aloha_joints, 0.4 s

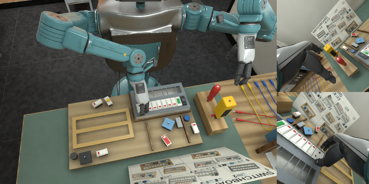R joints 141 14 -118 124 73 -64 109, 456 -23 97, 0 0 -100, 100 9 0, 44, tips 15 16 125, 21 76 125, 4 76 125. L joints 104 65 -40 123 87 -112 51, 431 309 279, 0 0 -100, -100 0 0, 96, tips 15 12 123, 21 -106 124, 4 -106 125. Torso joints 209. Camera 842 -78 854, -51 5 -86, 9 100 0
[1.813, 1.142, -0.698, 2.149, 1.518, -1.949, 0.888, 1.00, 0.015, 0.012, 0.123, 0.021, -0.106, 0.124, 0.004, -0.106, 0.125, 2.454, 0.250, -2.057, 2.168, 1.280, -1.119, 1.905, 0.46, 0.015, 0.016, 0.125, 0.021, 0.076, 0.125, 0.004, 0.076, 0.125, 0.209]

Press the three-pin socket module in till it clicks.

[1.813, 1.142, -0.698, 2.150, 1.518, -1.949, 0.888, 1.00, 0.015, 0.012, 0.123, 0.021, -0.106, 0.124, 0.004, -0.106, 0.125, 2.464, 0.254, -2.048, 2.165, 1.299, -1.121, 1.890, 0.18, 0.016, 0.030, 0.124, 0.021, 0.064, 0.125, 0.004, 0.066, 0.125, 0.209]
